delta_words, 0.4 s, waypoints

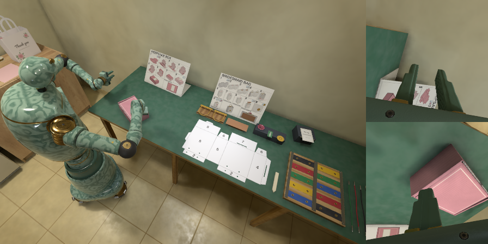R -272 958 824, -13 89 44, -99 -7 -14, 0. L -582 947 1274, 33 17 93, -2 -98 18, 27. Base. Camera 1109, 3 78 62, 100 -3 0

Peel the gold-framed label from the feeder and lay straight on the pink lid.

R right 0 L right 0 B525448492
